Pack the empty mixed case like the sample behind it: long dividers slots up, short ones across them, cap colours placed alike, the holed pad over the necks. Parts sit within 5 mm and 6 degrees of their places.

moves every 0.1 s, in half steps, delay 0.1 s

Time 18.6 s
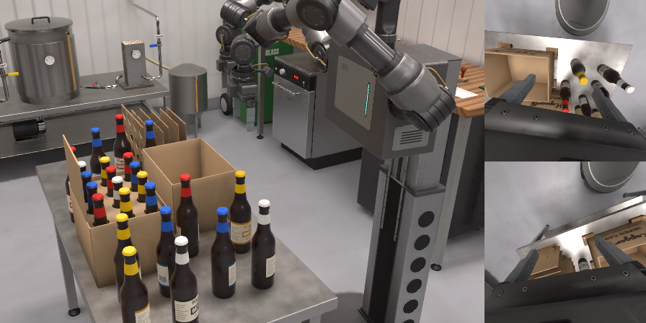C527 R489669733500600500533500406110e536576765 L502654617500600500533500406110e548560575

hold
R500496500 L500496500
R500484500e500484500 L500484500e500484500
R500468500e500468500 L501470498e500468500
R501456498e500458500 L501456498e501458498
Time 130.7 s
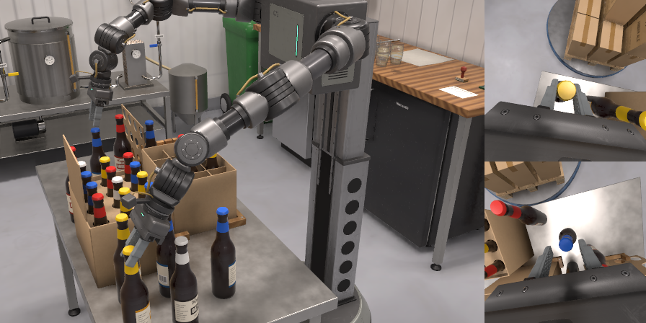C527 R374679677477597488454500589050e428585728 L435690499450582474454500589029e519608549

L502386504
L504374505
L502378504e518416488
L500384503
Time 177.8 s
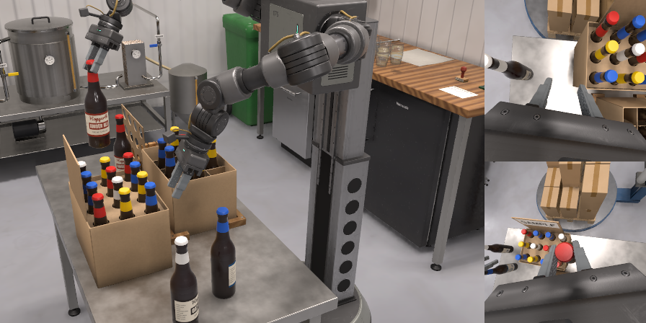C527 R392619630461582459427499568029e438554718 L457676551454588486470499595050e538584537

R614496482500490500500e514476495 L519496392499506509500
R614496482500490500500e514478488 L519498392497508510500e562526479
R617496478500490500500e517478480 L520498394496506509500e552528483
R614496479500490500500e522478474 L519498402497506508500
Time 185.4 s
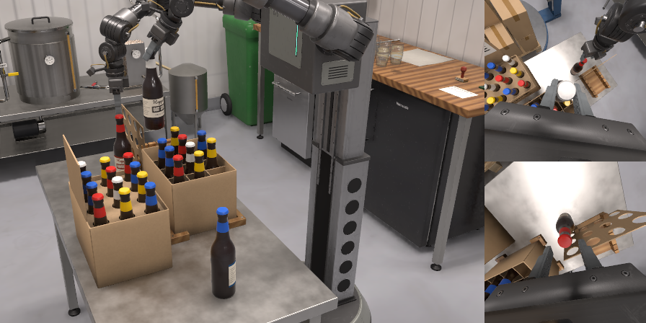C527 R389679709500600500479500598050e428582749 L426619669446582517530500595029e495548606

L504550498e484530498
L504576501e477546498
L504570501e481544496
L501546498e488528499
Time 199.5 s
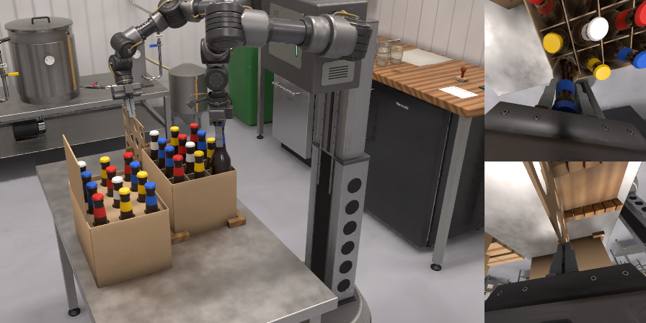C527 R394698739523586455589500546002e435603778 L484682637504600499504501600033e490578588

R502500501e500500503 L503572500e491562509
R502482501 L503548500e495540506
R500458500 L501526498500500500517
R502426501
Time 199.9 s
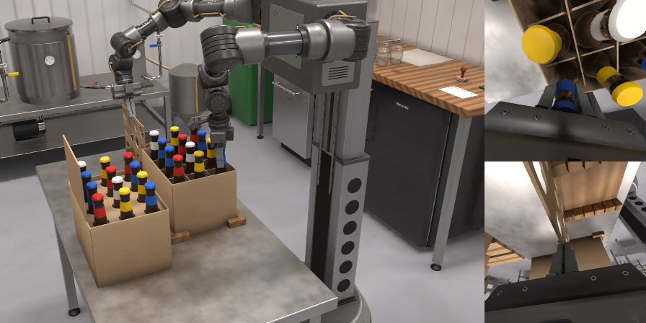C527 R394697739523586455589500546002e435602779 L484698637504600499505500600033e488591590

R504404501 L504496501
R503400500498500506500 L503496500
R503410500495500511500 L500494500
R509442504489498519500 L500478500
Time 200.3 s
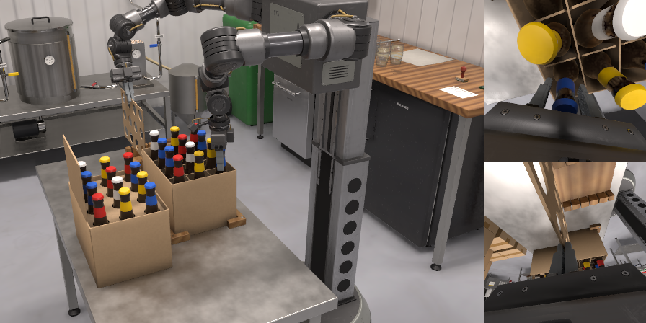C527 R394679739521587455589503546002e437591785 L484699637504600499505500600050e488592590

R517472510486498527500 L500456500
R527488514483500530500 L500426503
R530494517482502532500 L503404500
R533496516481500533500 L503408485499500502500e520416482
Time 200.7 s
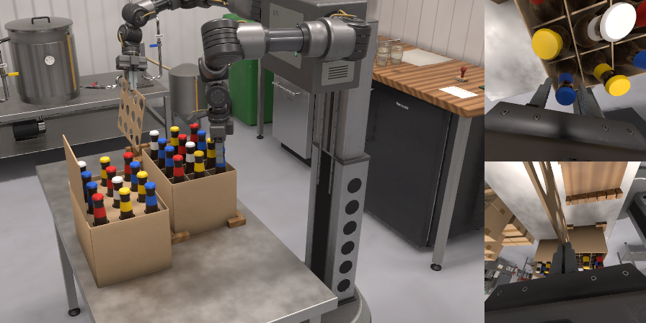C527 R397671741506585447586522545002e449590802 L484690637504600499504500600050e489584589

R532496513483500534500 L502426467500500503500
R532496513484500533500 L502456440501500506500
R532496513482500532500 L503484414500500507500
R533496509482500532500 L503498396501500508500
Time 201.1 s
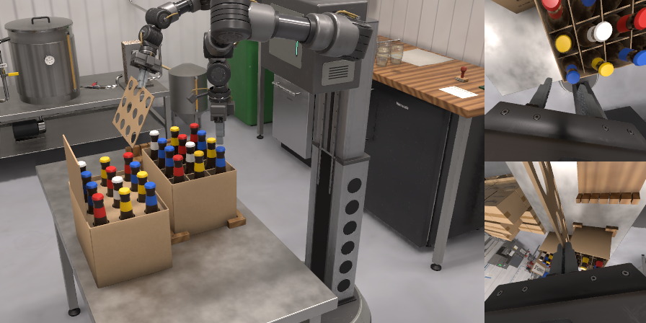C527 R404670745486576437577549541002e466594818 L485674631501600499505501600050e495570581

R536496504483500534500 L504500392501500508500
R546496491483500534500 L507500391500500510500e573498410
R554496477484500533500 L506500393500500510500e579498414
R564496460484500533500 L503500394502500511500e587506417
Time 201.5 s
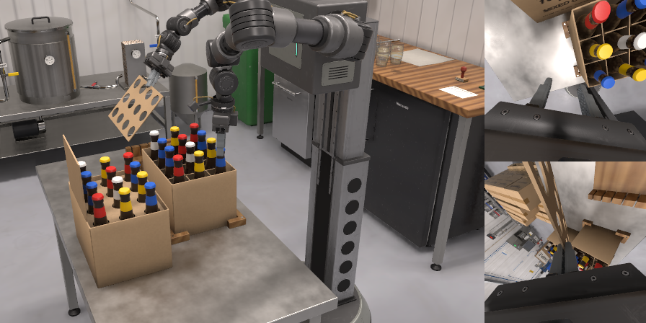C527 R412669745469561428562571533002e481596827 L486673608494600500504500600050e509570561

R569496442482500532500 L503500394500500510500e591512422
R575494431481500533500 L503500396500500510500e596528426
R577492425481498533500 L504500406500500510500e588532440
R578492426483498534500e430532464 L503502431e562518459
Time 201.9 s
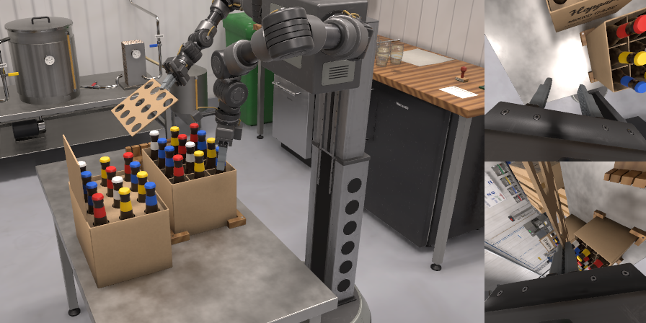C527 R427669734456543421543587523002e485598829 L486673585486599501505500600050e529573544

R574494428484500533500e428564456 L501504464500500503500e533504482
R575498423481500533500e440604447 L497502483e519504491
R578496416480502535500e452638436 L497500493499500502500e508502496
R573496410480504535500
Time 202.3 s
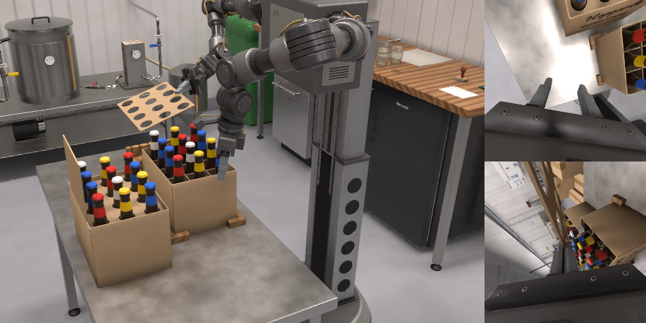C527 R443667719450523416522597513002e472608821 L487674575483599501505499600050e539576538

R560494407483502530500
R551494406489500519500e500620431
R548498406495500511500e512608432 L501500498
R547500408e521600434
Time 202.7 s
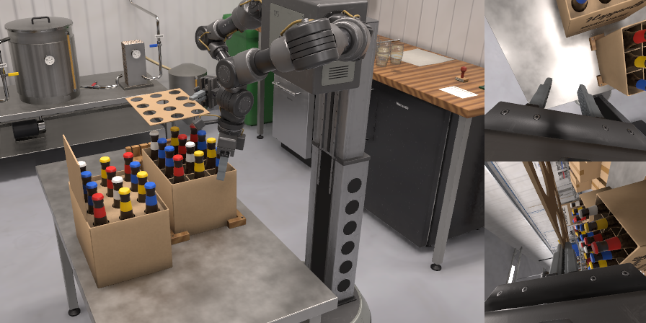C527 R457667699446502416502600501002e468638805 L487674574483598501505500600050e539576538

R548500406e526596427
R548502409e535590424
R547506411e542584424
R542518422
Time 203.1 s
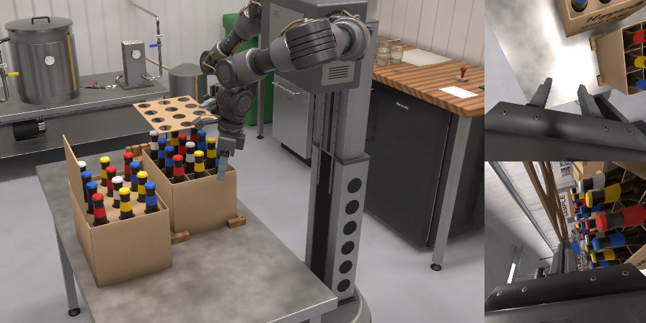C527 R467667679446500416500600500002e474659789 L487674574483598501505500600050e539576538

R534530436
R523536455
R516538472
R508530486
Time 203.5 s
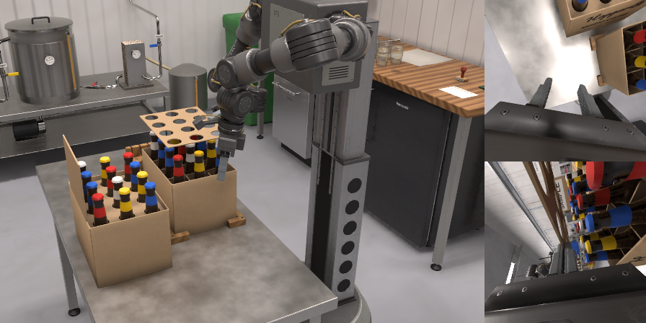C527 R474672665446500416500600500002e481672775 L487674574483598501505500600050e539576538

R502518497
R500508500
R502504501
hold
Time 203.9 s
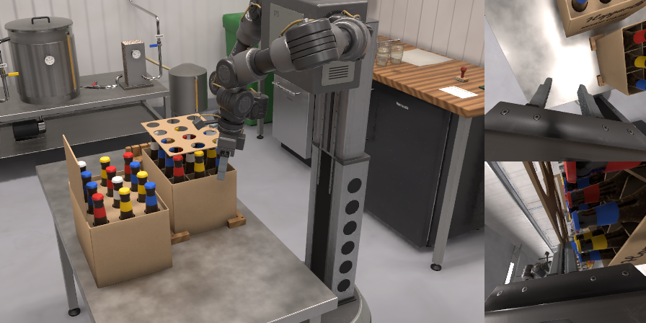C527 R475677663446500416500600500002e482673774 L487674574483598501505500600050e539576538

hold
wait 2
R498500499
R497502500 L499502502
L497502500
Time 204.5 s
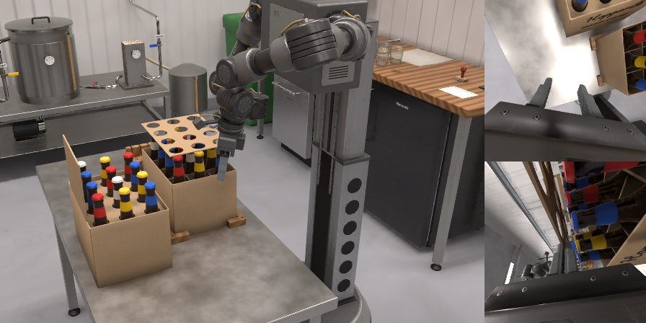C527 R475677663446500416500600500002e482673774 L487674574483598501505500600050e539576538

hold
hold
hold
R504498501
R506502502500498500500
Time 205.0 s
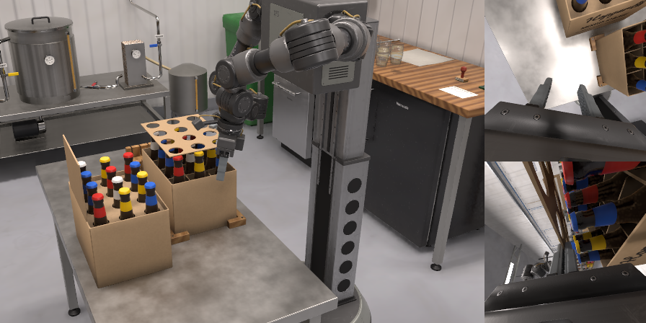C527 R475678663446500416500600500002e482673774 L487674574483598501505500600050e539576538

R506516502
R502530501
R500536500e499502494
R500538500501500496500e497502493
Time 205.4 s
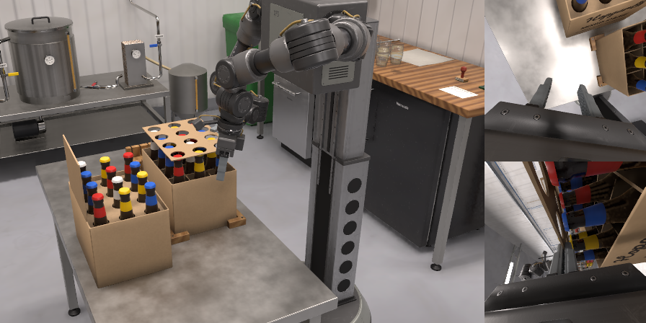C527 R476682664447500415500600500002e483673774 L487674574483598501505500600050e539576538

R500542500504500491500
R500544500507500487500
R498540499509500484500
R497532500509500484500
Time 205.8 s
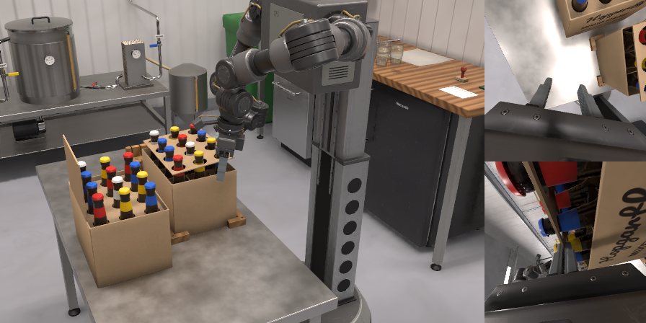C527 R476691663447507415507600504002e483673773 L487674574483598501505500600050e539576538

R496522499507500487500
R497514498506500492518
R498506499
R500502500501500498500
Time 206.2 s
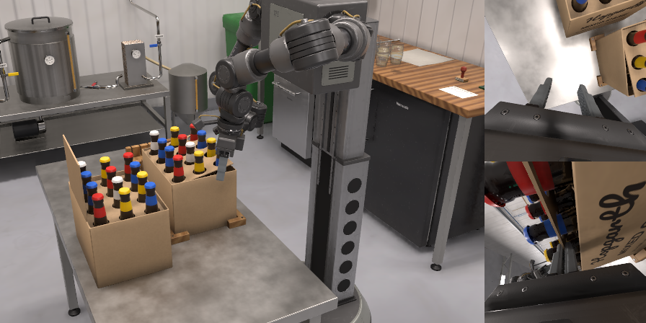C527 R475695663448515416515598509003e482673773 L487674574483598501505500600050e539576538

hold
hold
hold
R500500500501500498500
R500502500508500486500
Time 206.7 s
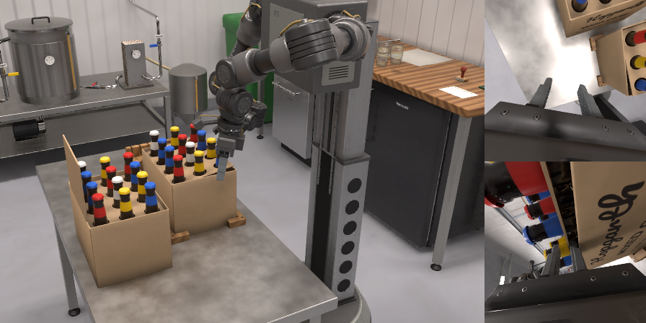C527 R475695663448516416516598509020e482673773 L487674574483598501505500600050e539576538

R498504499513500472500
R498504499516500467500e470484498
R498504499517500466500
R500506500517500466500 L500500500
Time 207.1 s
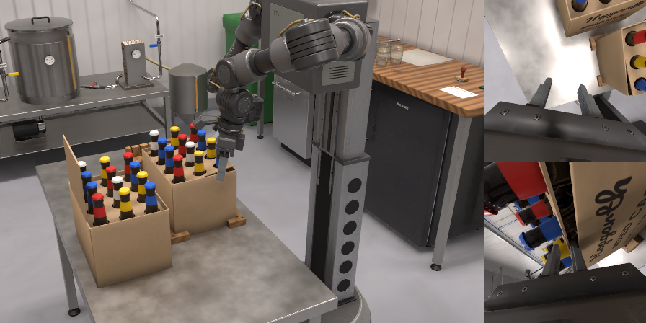C527 R475696663453534419535592518020e479671774 L487674574483598501505500600050e539576538

R503504502518500468500
R513494507513500475500
R520484510509500484500
R531474515504500491500
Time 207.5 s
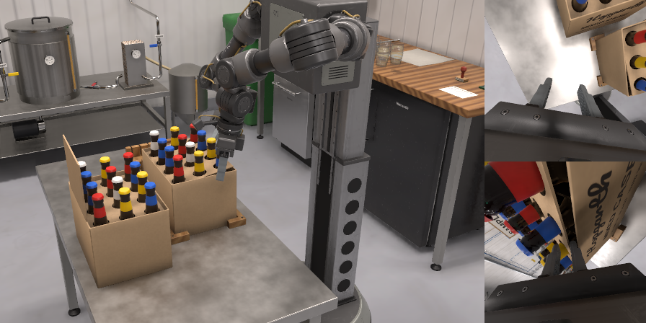C527 R477696664462552423553580528020e472668772 L487674574483598501505500600050e539576538

R543464516501498496530
R555458503495498511500
R561458490489500522500e654568488
R561462490486502527500e651550496
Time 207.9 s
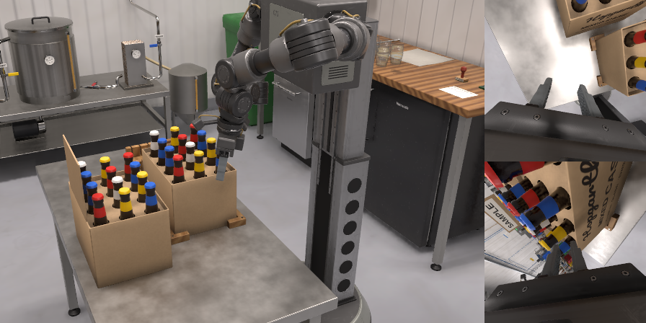C527 R487688665462550422551582528028e485674773 L487674574483599501505500600050e539576538

R555470495487502525500e613526505
R537482500492502519500e565508505
R519492501496502509500e529502504
R507498500498500503500e508500503
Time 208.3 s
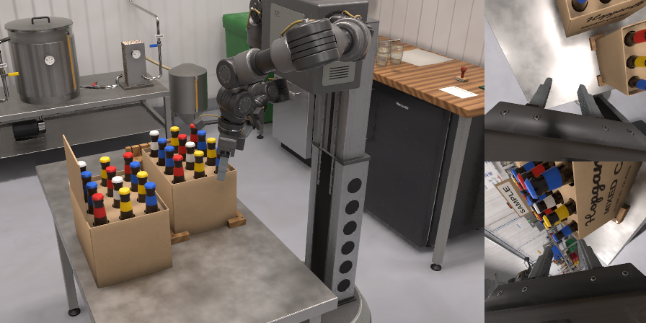C527 R497683665454538419538590521050e509681773 L487674574483598501505500600050e539576538

hold
R500500500
hold
hold
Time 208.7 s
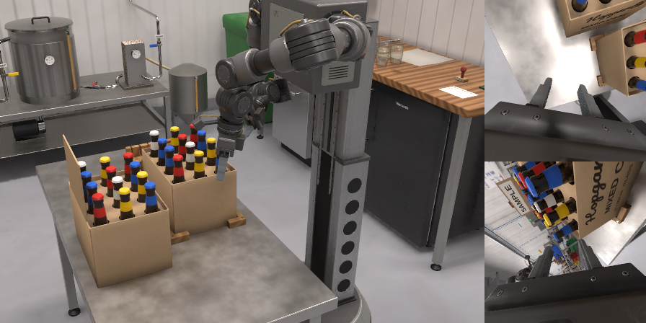C527 R497682665454537419537591520050e510681773 L487674574483598501505500600050e539576538

hold
hold
hold
hold
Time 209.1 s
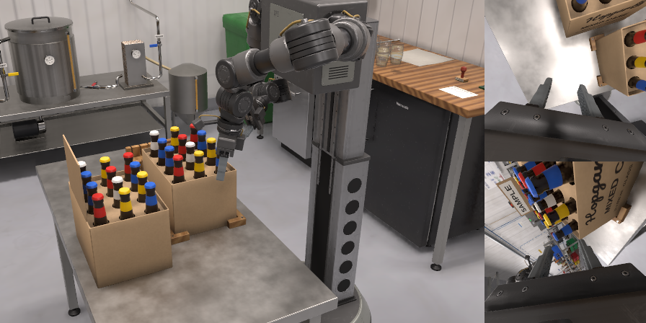C527 R497683665454537419537591520050e510681773 L487674574483598501505500600050e539576538

hold
hold
hold
hold
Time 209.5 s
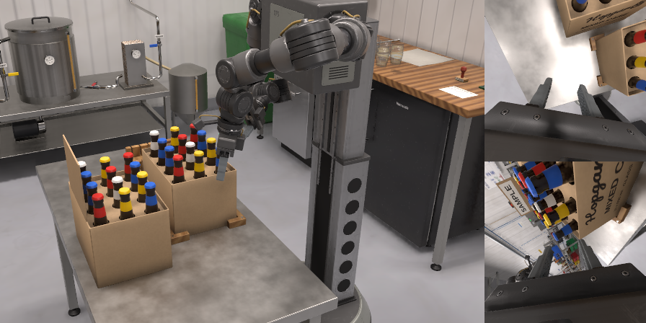C527 R497682665454537419537591520050e510681773 L487674574483598501505500600050e539576538

done
